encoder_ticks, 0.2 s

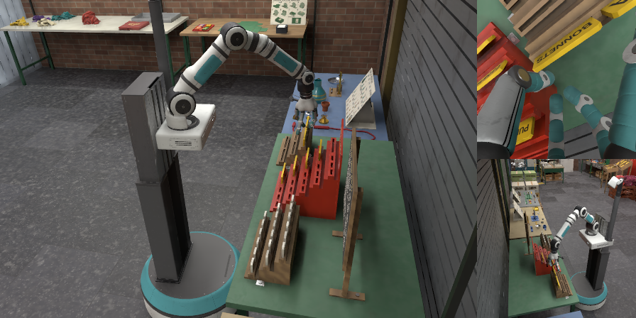R joints -26 39 90 -4 46 33, 616 258 233, 9 -1 -100, 99 -9 9, 19, tips 0 -18 147, 112 -36 130, 10 14 147, -10 14 147, -112 -36 130. Torso joints 796. Base. Camera 569 -1501 1144, -15 83 -54, 99 15 -5
1754,2495,3072,2005,2573,2429,19,0,-18,147,112,-36,130,10,14,147,-10,14,147,-112,-36,130,796,0,0,2048

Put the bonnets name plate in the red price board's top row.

1723,2529,3070,1993,2538,2469,19,0,-18,147,113,-37,129,11,15,147,-10,14,147,-112,-36,130,796,0,0,2048
